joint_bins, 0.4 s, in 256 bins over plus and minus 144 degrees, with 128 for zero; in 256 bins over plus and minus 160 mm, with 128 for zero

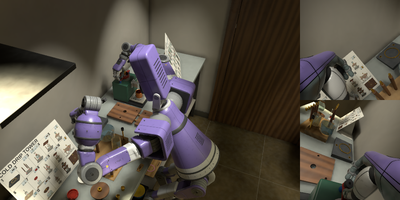R joints 127 58 -92 52 127 -86 -77, 566 -398 217, 0 0 -100, 31 95 0, 20, tips 15 30 124, 23 65 125, 7 64 125, -10 40 66. L joints 109 60 -25 125 85 -115 44, 418 250 384, 0 0 -100, -99 15 0, 43, tips 15 -18 124, 24 -75 126, 6 -76 125, -10 -40 66. Torso joints 366. Base. Camera -247 980 1313, 30 -71 -64, -92 -39 1

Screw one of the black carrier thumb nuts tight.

130 139 126 150 115 148 165 33 129 132 127 128 127 128 127 126 128 128 128 128 128 128 128 128 128 128 128 112 128 128 128 128 128 128 128 128 128 128 128 128 128 128 128 128
